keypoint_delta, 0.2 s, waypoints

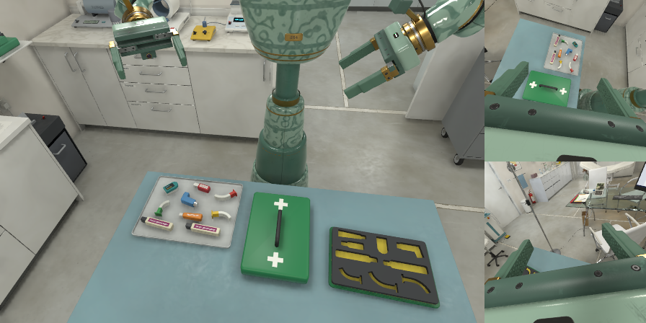R -188 266 533, 35 23 -91, -93 0 -36, 110. L 211 319 553, -77 63 11, 14 0 99, 110. Base. Camera 931, -3 72 70, 100 4 0

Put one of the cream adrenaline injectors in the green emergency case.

R498501500499499500499499500 L498500500499499500500500500 B505458493
